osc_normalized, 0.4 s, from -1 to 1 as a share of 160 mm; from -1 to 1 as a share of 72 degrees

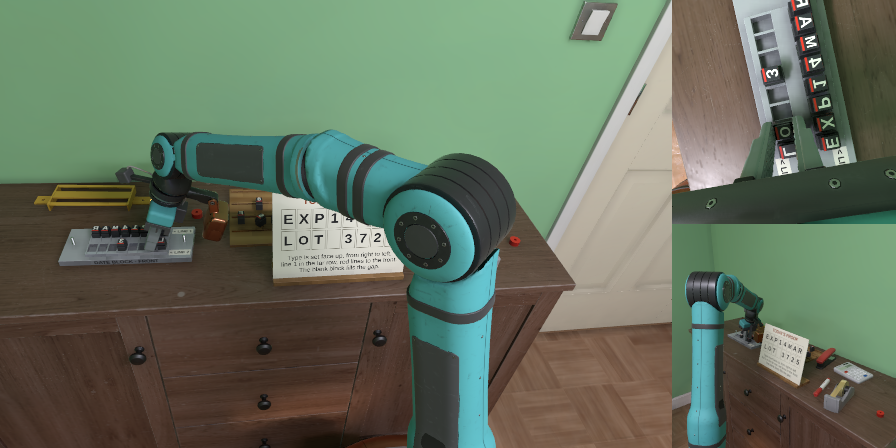R 502 577 39, -4 36 -93, 100 10 -1, 21. Camera -249 284 745, 76 -9 -64, -4 -99 9

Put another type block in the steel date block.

[0.001, -0.001, 0.000, 0.000, 0.000, 0.000, 0.44]
